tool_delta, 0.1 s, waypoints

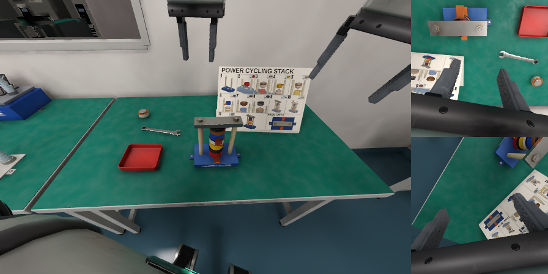R 261 113 251, -10 99 12, -79 -15 59, 96. L -17 104 387, 0 100 0, -98 0 18, 55. Base. Head 17 46. Camera 491, 0 72 70, 100 0 0

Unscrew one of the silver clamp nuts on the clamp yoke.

R509501545477500540497 L512485565501500491487 B500500500 E499499
